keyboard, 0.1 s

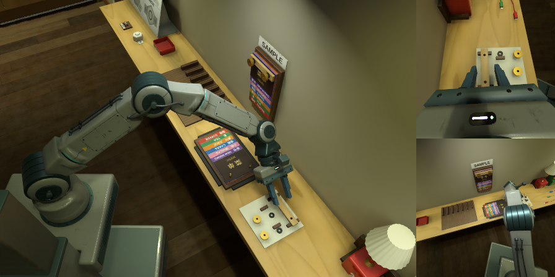R 220 928 481, 31 73 -61, -86 -6 -50, 40. Base. Camera 984, -1 79 61, 100 1 0

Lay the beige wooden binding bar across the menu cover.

> d2 s2 i1 e1
